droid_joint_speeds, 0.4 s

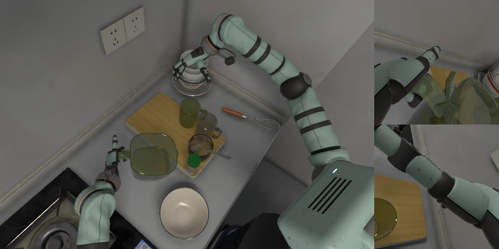R joints 108 66 -53 64 132 -98 10, 680 -257 223, -1 0 -100, 70 71 0, 73, tips 103 4 28, 18 89 104, 3 90 105. L joints 89 61 -57 88 124 -41 79, 662 47 153, -18 -95 -25, -93 9 36, 0, tips 54 -80 67, 19 -38 51, 4 -39 47. Torso joints 103. Camera 395 221 796, 26 -47 -85, -79 -60 9

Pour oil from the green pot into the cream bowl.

[0.00, 0.00, 0.00, 0.00, 0.00, 0.00, 0.00, 0.09, 0.000, 0.000, 0.000, 0.000, 0.000, 0.000, 0.000, 0.000, 0.000, -0.32, 0.46, 0.39, 0.43, 0.52, -0.49, -0.47, 1.00, 0.000, 0.000, 0.000, 0.000, 0.000, 0.000, 0.000, 0.000, 0.000, 0.000]
